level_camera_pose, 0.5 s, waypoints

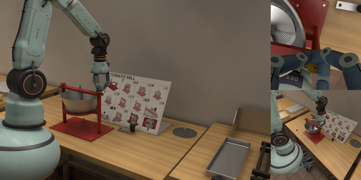R -169 376 1310, 0 100 0, 67 0 -75, 5, tips 0 -11 142, 6 -6 139, 9 9 134. Base. Camera 616, 1 27 96, 100 -3 0
R458594577500600500567500425005t500500500i500500500m500500500 B500500500

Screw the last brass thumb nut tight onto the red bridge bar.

R457594575500600500560500420023t500526485i472493479m509482489
